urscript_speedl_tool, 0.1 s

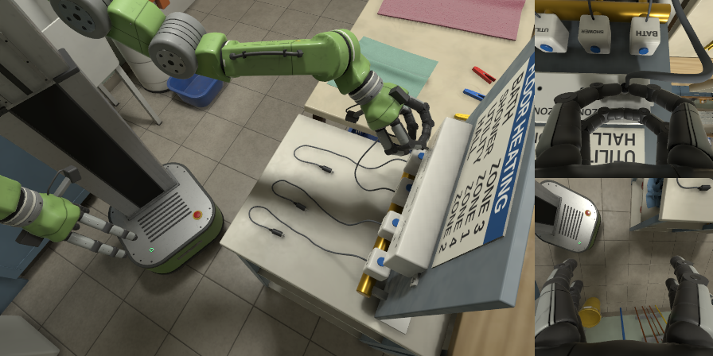R -396 541 175, 17 98 6, 89 -13 -44, 126, tips 18 -74 147, 18 74 147, -18 74 147, -18 -74 147. L 257 520 333, 71 58 -39, 48 0 88, 7, tips 18 13 132, 18 -11 131, -18 -5 129, -18 6 129. Camera 748, -9 89 46, 99 10 0

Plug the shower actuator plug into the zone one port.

speedl(in_tool([0.001, -0.003, -0.001, 0.00, 0.00, 0.00]), a=5) # right
rq_move(0) # right
set_thumb([0.000, 0.000, 0.000]) # right
set_index([0.000, 0.000, 0.000]) # right
set_middle([0.000, 0.000, 0.000]) # right
set_ring([0.000, 0.000, 0.000]) # right
speedl(in_tool([0.000, -0.001, 0.000, 0.00, 0.00, 0.00]), a=5) # left
rq_move(255) # left
set_thumb([0.000, 0.000, 0.000]) # left
set_index([0.000, 0.000, 0.000]) # left
set_middle([0.000, 0.000, 0.000]) # left
set_ring([0.000, 0.000, 0.000]) # left
